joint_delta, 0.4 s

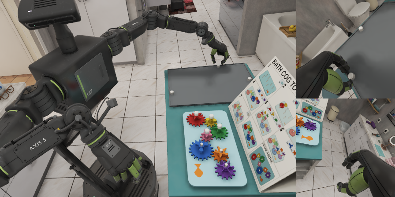R joints 99 72 -83 133 68 -85 68, 411 -266 182, -1 0 -100, 99 -13 -1, 45, tips 15 17 124, 24 76 125, 7 77 125, -10 40 66, -22 39 59. L joints 95 85 -109 73 93 -40 2, 465 629 44, -1 0 -100, -97 -24 1, 28, tips 15 -25 124, 23 -68 125, 6 -68 125, -10 -40 66, -22 -39 60. Torso joints 401. Base. Camera 685 -500 738, -43 64 -64, 88 46 -12

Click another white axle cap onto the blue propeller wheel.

R500500500500500500500501t500499499i500500500m500501500r500500500l500500500 L481494493496506525501501t500500500i500500500m500500500r500500500l500500499 B500500500
